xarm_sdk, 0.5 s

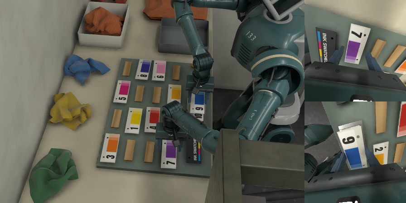R 274 41 96, 0 -1 -100, 100 -6 0, 57. L 387 272 66, 0 0 -100, 100 -3 0, 66. Base. Camera 439 1241 1334, 1 -69 -72, -100 -4 2
right.set_servo_cartesian([273.7, 41.1, 96.0, -179.9, 0.6, 86.6])
right.set_gripper_position(441)
left.set_servo_cartesian([387.4, 271.8, 66.0, 180.0, -0.1, 88.6])
left.set_gripper_position(510)
base.move(0.0, 0.0, 0.0)

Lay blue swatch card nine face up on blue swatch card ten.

right.set_servo_cartesian([274.2, 42.0, 92.9, -179.8, 0.7, 86.6])
right.set_gripper_position(402)
base.move(-0.2, 0.0, 0.0)
